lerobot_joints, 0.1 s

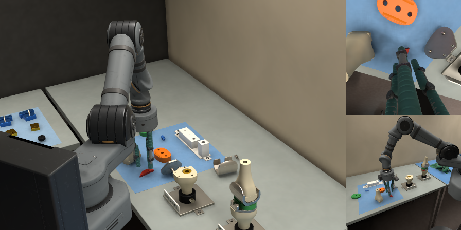R joints -3 -20 54 100 -8 31 -21, 566 160 42, -2 -1 -100, 60 -80 0, 36. Torso joints 835. Base. Camera -777 -787 1081, 75 46 -47, 50 -86 -5
{"j1.pos": -3.4, "j2.pos": -20.2, "j3.pos": 54.1, "j4.pos": 100.4, "j5.pos": -8.1, "j6.pos": 30.8, "j7.pos": -20.7, "grip.pos": 28, "t1.pos": 834.9, "forward.pos": 0.0, "left.pos": 0.0, "turn_left.pos": 0.0}

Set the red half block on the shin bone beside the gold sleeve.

{"j1.pos": -3.1, "j2.pos": -20.4, "j3.pos": 54.4, "j4.pos": 100.7, "j5.pos": -7.2, "j6.pos": 29.5, "j7.pos": -21.0, "grip.pos": 28, "t1.pos": 834.7, "forward.pos": 0.0, "left.pos": 0.0, "turn_left.pos": 0.0}
